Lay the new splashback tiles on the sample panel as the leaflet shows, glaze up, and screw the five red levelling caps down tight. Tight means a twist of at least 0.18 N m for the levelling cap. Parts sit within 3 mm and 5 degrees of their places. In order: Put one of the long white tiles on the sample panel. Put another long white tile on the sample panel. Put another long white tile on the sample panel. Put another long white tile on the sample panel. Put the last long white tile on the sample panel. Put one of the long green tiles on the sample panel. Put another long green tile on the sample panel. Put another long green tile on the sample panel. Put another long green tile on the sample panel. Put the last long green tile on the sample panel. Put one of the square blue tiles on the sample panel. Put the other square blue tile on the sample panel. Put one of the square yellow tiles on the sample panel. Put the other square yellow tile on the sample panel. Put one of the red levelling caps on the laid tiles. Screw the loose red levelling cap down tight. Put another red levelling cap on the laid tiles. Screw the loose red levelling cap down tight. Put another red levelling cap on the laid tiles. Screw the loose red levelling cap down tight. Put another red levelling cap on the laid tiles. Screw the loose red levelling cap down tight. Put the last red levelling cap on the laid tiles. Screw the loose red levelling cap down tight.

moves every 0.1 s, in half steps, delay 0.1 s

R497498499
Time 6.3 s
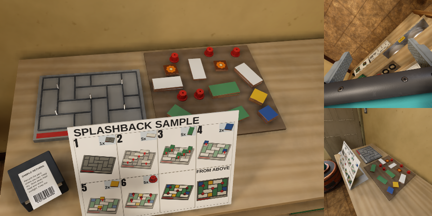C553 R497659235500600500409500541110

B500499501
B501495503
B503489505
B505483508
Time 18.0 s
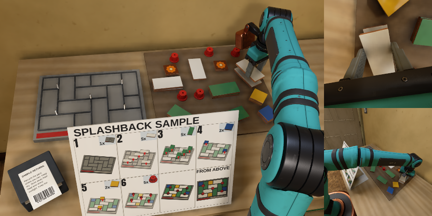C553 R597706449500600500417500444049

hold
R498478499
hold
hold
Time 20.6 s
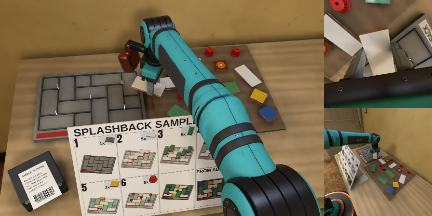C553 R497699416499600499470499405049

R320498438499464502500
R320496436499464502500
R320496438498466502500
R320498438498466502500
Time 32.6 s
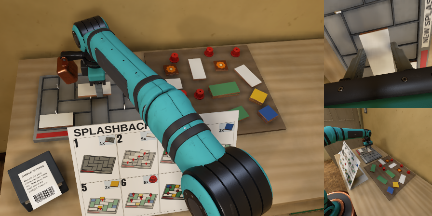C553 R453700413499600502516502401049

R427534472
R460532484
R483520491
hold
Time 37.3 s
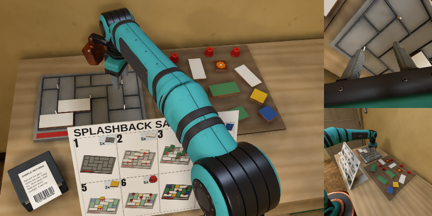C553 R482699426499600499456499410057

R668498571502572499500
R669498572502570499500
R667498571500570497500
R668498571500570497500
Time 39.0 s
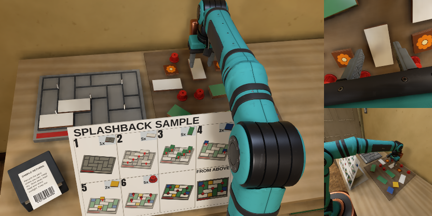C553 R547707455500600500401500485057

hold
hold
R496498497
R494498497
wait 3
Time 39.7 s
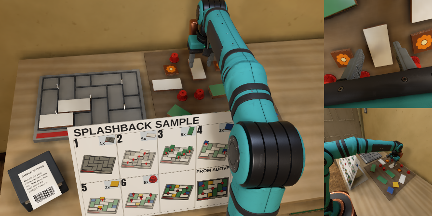C553 R546707454500600500401500484057

hold
R498506498
R498518498
R498530498
R498538498
R500538498502502500500
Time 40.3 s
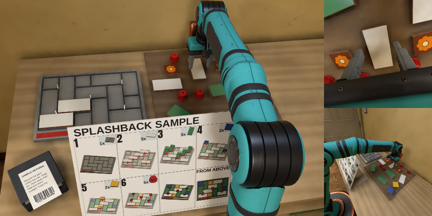C553 R546710454500600500401500484057

R500534498
R500524498
R498514498500500500500
R498506498
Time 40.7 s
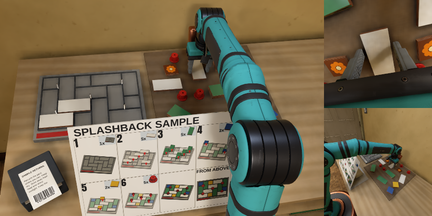C553 R546716454500600500401500485057

hold
R498498498500500500483
hold
hold
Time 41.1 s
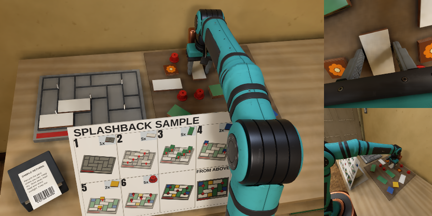C553 R546716454500600500401500485049

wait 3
R500484498
R500468498
R500448498
R498434498
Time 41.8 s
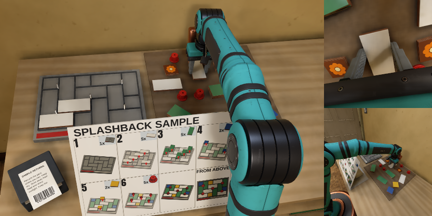C553 R546714454500600500401500485049

R498436498
R498444498
R498462498
hold
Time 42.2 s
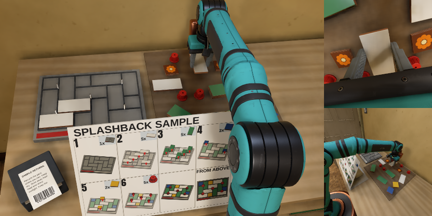C553 R546705454500600500401500485049

hold
hold
hold
R494488497500498500500
R487480494500494500500
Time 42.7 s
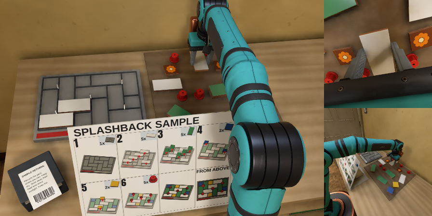C553 R546704454500600500401500485049

R464472486500482500500
R437470476500468500500
R400474466502452498500
R370482456502438498500
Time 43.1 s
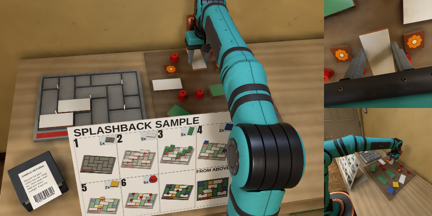C553 R541700453500600500403500475049

R348488449502428499500
R337492445502422501500
R330494443502418501500
R327496440502416501500
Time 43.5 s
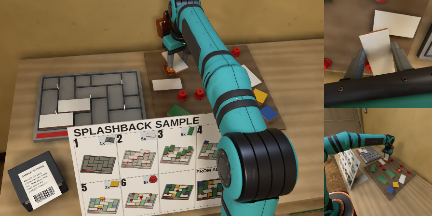C553 R518699445501600501419501441049

R325496439502416501500
R325496441501416501500
R325496441501416502500
R326498442501416502500
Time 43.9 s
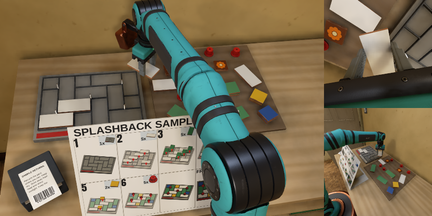C553 R491699437500600502453502412049

R330502442501418502500
R339508446501422502500
R361520454502432502500
R389530462502446502500
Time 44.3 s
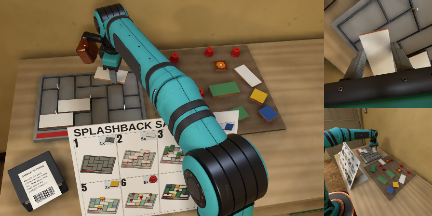C553 R466700428499600503494503400049

R428536473500464502500
R459532483500480502500
R483522492500490502500
R494510497
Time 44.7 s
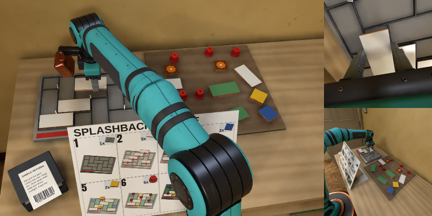C553 R454705424498600503514503401049

hold
hold
hold
hold
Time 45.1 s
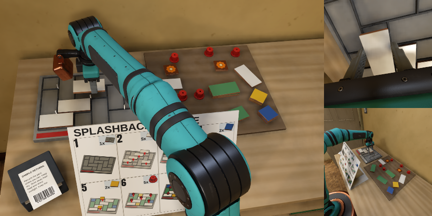C553 R453706424498600503515503401049

hold
hold
R506496501
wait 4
R502506498
R502518498
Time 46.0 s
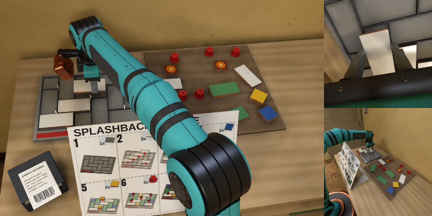C553 R453706424498600503515503401049

R500528498
R500532500
R500528500
R502522498
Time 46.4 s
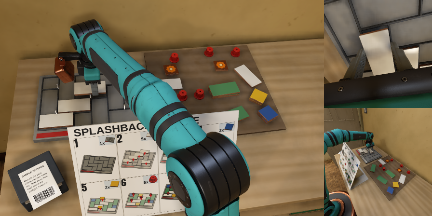C553 R453711424498600503515503401049

R502514498
R505508497
R505504497496500497500
R505504497492500497500
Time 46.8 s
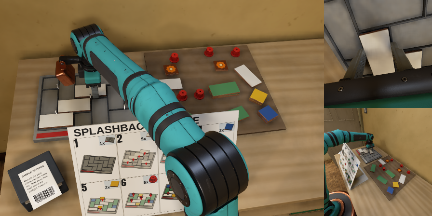C553 R453714424498600503515503401049

R502502498
hold
hold
hold
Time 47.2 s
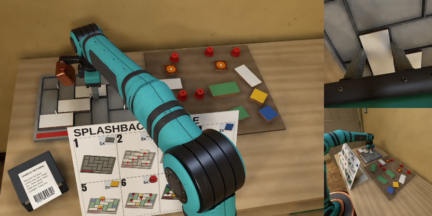C553 R454714424500600500515500401049

R502498498500500500514
R502498498500500500508
hold
hold
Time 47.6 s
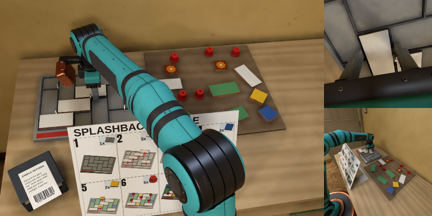C553 R454714424500600500515500401057

hold
R502488498
R502476498
R504452501
R512432502
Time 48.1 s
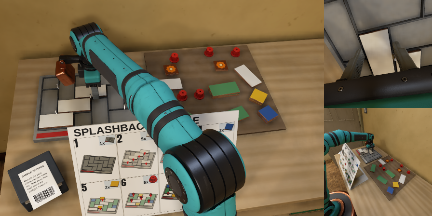C553 R454712424500600500515500401057

R543424509500498500500
R583426515
R622444523
R650462528500498500500
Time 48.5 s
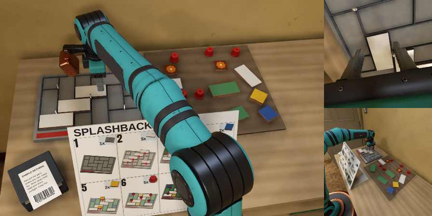C553 R463701426500600500516500401057

R663480530
R671490534
R673496533500498498500
R673500533
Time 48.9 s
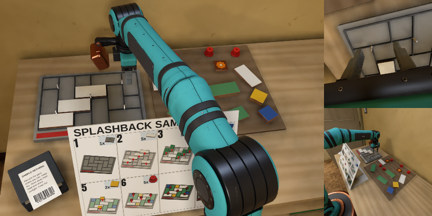C553 R488699431499600500517500401057

R665506530500498498500
R655512529
R630524523500498500500
R602534518
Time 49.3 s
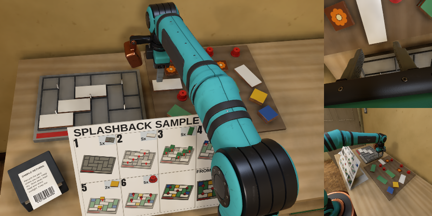C553 R512701436499600500518500402057

R567538512
R538534505500498498500
R518520501
hold
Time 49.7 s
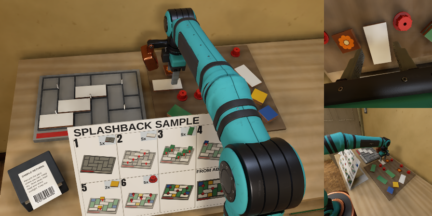C553 R521706438499600499518500402057

R502502498
hold
hold
hold
hold
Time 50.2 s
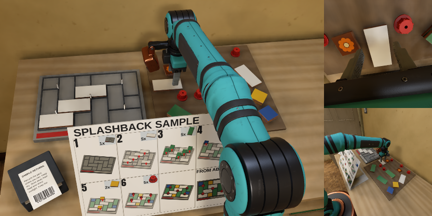C553 R521707438500600500519500402057

R496498497
hold
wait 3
R498508498500504500500
R500518498500506500500
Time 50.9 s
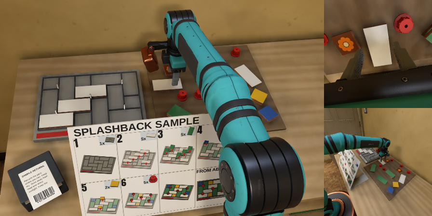C553 R521707438500600500519500402057

R501532496500506500500
R500538498
R500538498502504500500
R498534498
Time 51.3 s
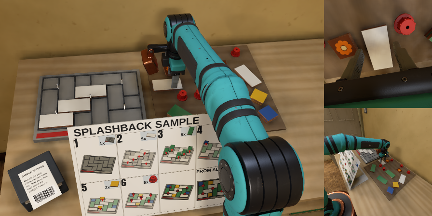C553 R521712438500600500516500401057

R500526498
R500516498500500500500
hold
R500502498
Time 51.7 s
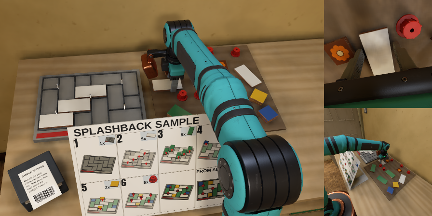C553 R521716438500600500515500401057

hold
R498498498500500500483
hold
hold
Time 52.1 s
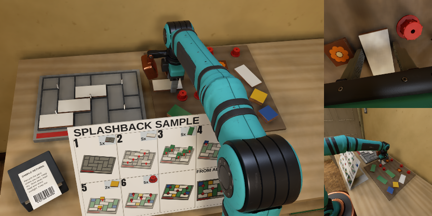C553 R521716438500600500515500401049

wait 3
R500484498
R500468498
R500448498
R500436498
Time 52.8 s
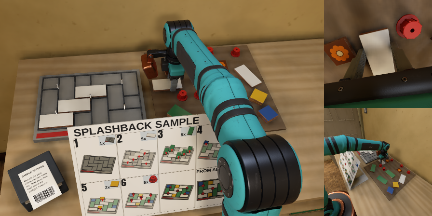C553 R521714438500600500515500401049

R500436498
R500444498
R500462498
hold
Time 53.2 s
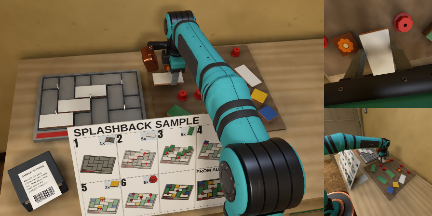C553 R521705438500600500515500401049

hold
hold
hold
R494488499
R486480500
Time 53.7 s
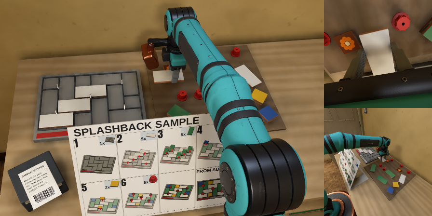C553 R521704437500600500515500401049

R462472500
R433470502502500500500
R396474502
R364480504502500502500
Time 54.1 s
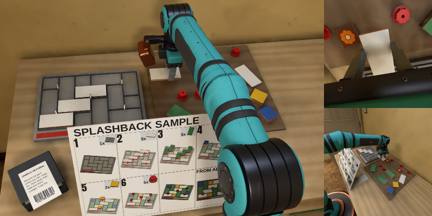C553 R515701438500600500515500401049

R340488504504500503500
R327494506
R325502506504500503500
R331508505
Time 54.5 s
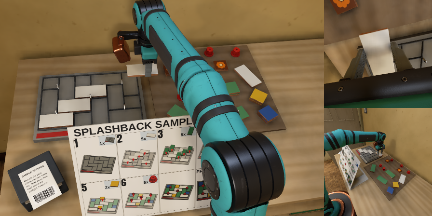C553 R491699439500600501515502401049

R354522504501500504500
R382530503
R423536501
R456532499502498502500
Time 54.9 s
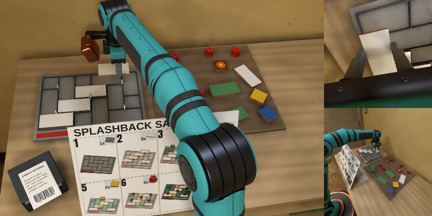C553 R469702440499600502515502401049

R480522499
hold
R500502498
hold
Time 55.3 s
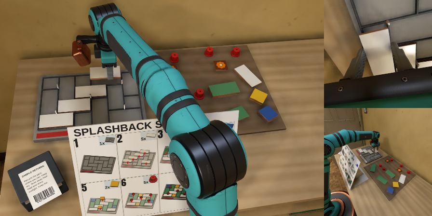C553 R465706440498600503516503401049

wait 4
R502496500
R504496501
hold
hold
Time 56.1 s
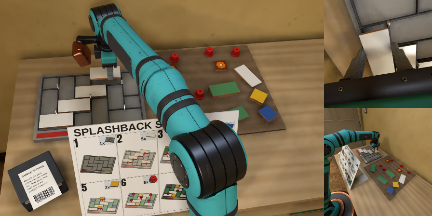C553 R465706440498600503516503401049

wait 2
R500506498
R500516498
R500526498
R500530500
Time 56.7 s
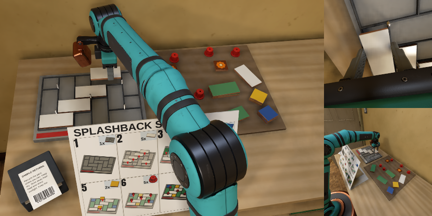C553 R465708440498600503516503401049

R500528500
R502524498
R502516498
R505508497500502500500
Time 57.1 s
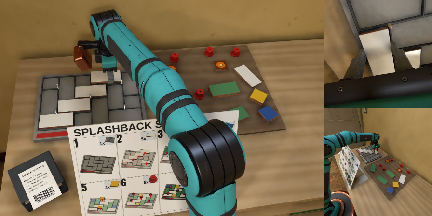C553 R465713440498600503516503401049

R505504497496502497500
R502502498494500497500
R502502498494500497500
hold
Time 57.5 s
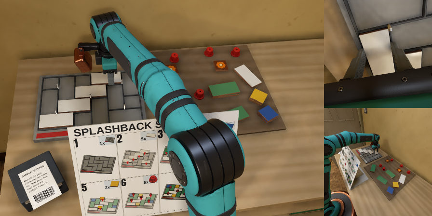C553 R465714440499600501515501401049

hold
hold
R502498498500500500514
R502498498500500500508
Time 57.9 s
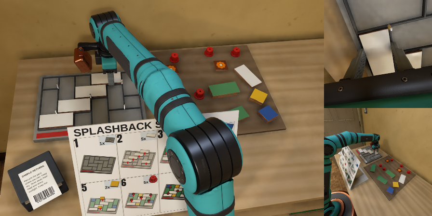C553 R465714440500600500515500401051

hold
hold
hold
R502488498
R502474498
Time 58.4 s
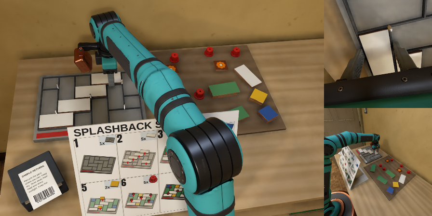C553 R465714440500600500515500401057

R506448499500502500500
R516428500500504500500
R554420504500514500500
R598426506500524500500
